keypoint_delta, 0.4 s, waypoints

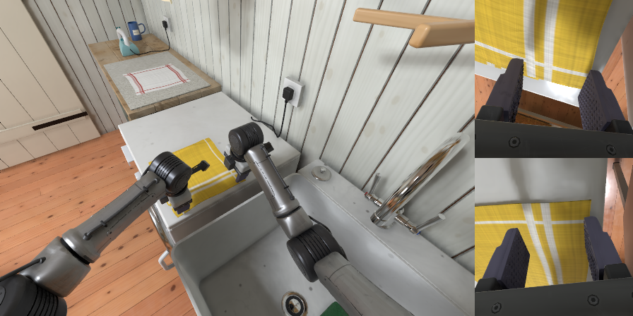R -5 545 478, -17 97 18, 55 24 -80, 56. L -178 546 362, -14 97 20, 55 24 -80, 56. Base. Head -25 45. Camera 1435, 0 71 70, 100 0 0

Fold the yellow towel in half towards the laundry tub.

R487502514532522469534493465 L489502514526493458524522462 B500500500 E500500
